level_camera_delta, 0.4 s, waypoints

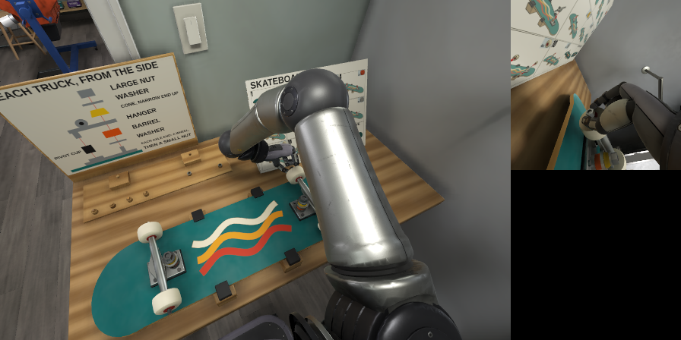R 107 529 421, 49 86 -18, 84 -40 36, 9, tips 12 24 104, 13 54 106, 6 37 53, -8 36 47. Base. Head -25 52. Camera 636, 0 79 62, 100 0 0

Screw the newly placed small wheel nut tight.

R502500501461500593506t500496500i499505499m500500507r500498508 B500500500
